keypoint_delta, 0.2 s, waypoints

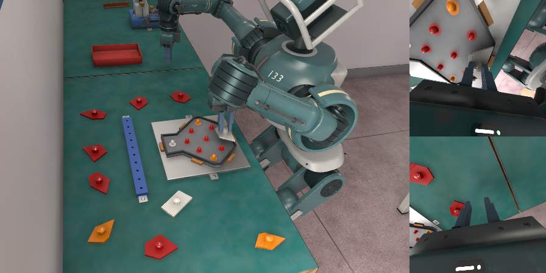R -86 654 1220, 0 100 0, 6 0 100, 30. L 123 701 882, 4 99 -16, 96 1 29, 18. Base. Camera 762, 5 64 76, 100 -8 0

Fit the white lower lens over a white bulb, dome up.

R500500500500500500500500500 L498509499485499496521500506 B500500500
